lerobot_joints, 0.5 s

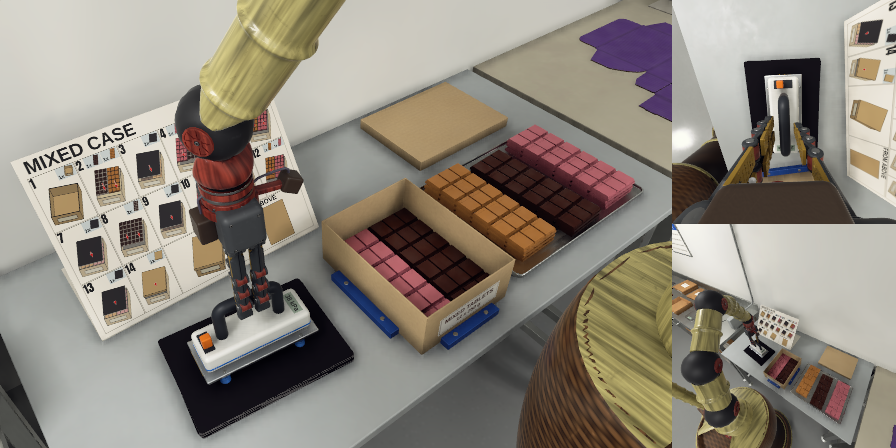R joints -35 22 36 88 0 35 -49, 495 329 146, -1 0 -100, 99 -11 -1, 31. Torso joints 367. Base. Camera -6 545 778, 58 -43 -69, -60 -80 -1
{"j1.pos": -35.1, "j2.pos": 21.8, "j3.pos": 35.5, "j4.pos": 87.7, "j5.pos": 0.4, "j6.pos": 34.8, "j7.pos": -48.8, "grip.pos": 24, "t1.pos": 367.2, "forward.pos": 0.0, "left.pos": 0.0, "turn_left.pos": 0.0}

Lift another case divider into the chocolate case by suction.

{"j1.pos": -35.1, "j2.pos": 21.9, "j3.pos": 35.6, "j4.pos": 87.7, "j5.pos": 0.4, "j6.pos": 34.8, "j7.pos": -48.8, "grip.pos": 7, "t1.pos": 367.2, "forward.pos": 0.0, "left.pos": 0.0, "turn_left.pos": 0.0}
